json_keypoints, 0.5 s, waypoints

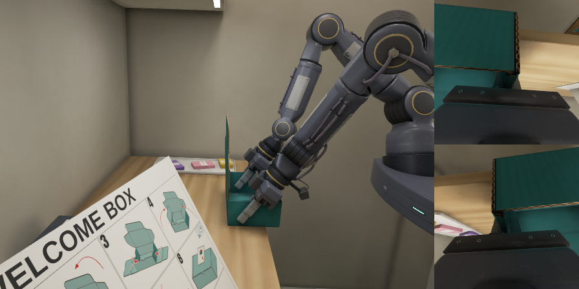R 554 -251 835, 59 -4 -81, 8 100 1, 13. L 574 -44 828, 58 -5 -81, 8 100 0, 9. Base. Camera 708 711 1222, -8 -96 -26, -100 7 4
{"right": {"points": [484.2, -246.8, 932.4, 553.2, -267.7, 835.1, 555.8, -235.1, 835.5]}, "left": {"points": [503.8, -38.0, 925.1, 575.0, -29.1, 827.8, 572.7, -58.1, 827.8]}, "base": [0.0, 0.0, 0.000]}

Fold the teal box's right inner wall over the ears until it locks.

{"right": {"points": [485.7, -244.3, 935.3, 554.1, -264.3, 837.9, 556.6, -237.5, 837.8]}, "left": {"points": [503.0, -37.8, 925.7, 574.1, -31.8, 828.5, 571.9, -56.2, 828.5]}, "base": [0.2, 0.0, 0.000]}
